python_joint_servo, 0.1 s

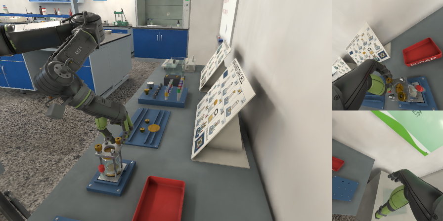R joints 117 37 -76 95 82 -98 56, 502 -149 423, 0 0 -100, 100 0 0, 96, tips 15 -12 123, 21 106 124, 4 106 125, -13 107 122, -28 104 102. L joints 103 52 -113 120 51 -91 107, 473 283 133, 1 12 -99, -80 -60 -8, 11, tips 15 -33 125, 23 -58 125, 7 -59 125, -10 -43 56, -22 -42 51. Torso joints 452. Base. Camera 787 -55 467, -38 79 -48, 90 44 1
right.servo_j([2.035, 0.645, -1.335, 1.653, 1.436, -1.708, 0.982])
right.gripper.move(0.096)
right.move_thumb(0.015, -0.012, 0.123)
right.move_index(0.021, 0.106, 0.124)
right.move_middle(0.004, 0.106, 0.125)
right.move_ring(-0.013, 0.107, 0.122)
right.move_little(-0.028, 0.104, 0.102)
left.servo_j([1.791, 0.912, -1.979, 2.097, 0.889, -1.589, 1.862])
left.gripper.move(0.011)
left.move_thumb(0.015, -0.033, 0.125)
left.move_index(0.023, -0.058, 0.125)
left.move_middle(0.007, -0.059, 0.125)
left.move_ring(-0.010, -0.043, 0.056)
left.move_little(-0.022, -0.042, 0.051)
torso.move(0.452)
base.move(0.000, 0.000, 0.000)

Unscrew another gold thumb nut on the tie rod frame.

right.servo_j([2.036, 0.644, -1.334, 1.653, 1.437, -1.709, 0.983])
left.servo_j([1.781, 0.716, -1.974, 1.874, 1.161, -1.829, 2.249])
left.gripper.move(0.000)
left.move_thumb(0.017, -0.051, 0.118)
left.move_index(0.022, -0.051, 0.123)
left.move_middle(0.006, -0.052, 0.122)
